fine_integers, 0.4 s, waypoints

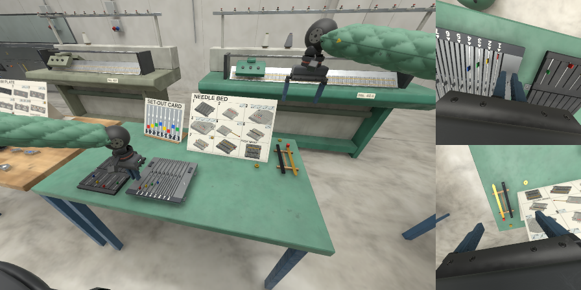R 802 -182 370, 0 0 -100, 0 100 0, 110. L 510 463 78, 0 -1 -100, 1 100 -1, 12. Base. Head 12 37. Camera 146 22 589, 78 16 -60, 20 -98 0
80224,-18242,36968,6,-31407,45,11000,50977,46306,7820,160,31371,-128,1181,0,0,0,2019,6390

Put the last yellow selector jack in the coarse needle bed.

80335,-18525,36861,0,-31402,49,11000,49617,56722,7959,14,31403,46,1181,4,-4,0,2024,6391
